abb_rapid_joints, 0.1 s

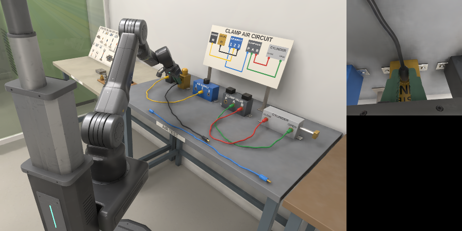R joints -8 57 58 -30 40 55, 823 -20 50, 49 -26 -83, 47 88 0, 15. Torso joints 400. Base. Camera -554 -466 603, 83 28 -48, 34 -94 4
MoveAbsJ [-8.3,56.9,58.5,-30.2,40.5,55.2], vmax, fine, tool0;
g_MoveTo 14.5;
Set_torso [400.1];
Set_base [0.0,0.0,0.0];

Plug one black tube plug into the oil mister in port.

MoveAbsJ [-8.2,56.9,58.8,-30.8,40.0,55.8], vmax, fine, tool0;
g_MoveTo 28.5;
Set_base [-0.2,0.1,0.0];
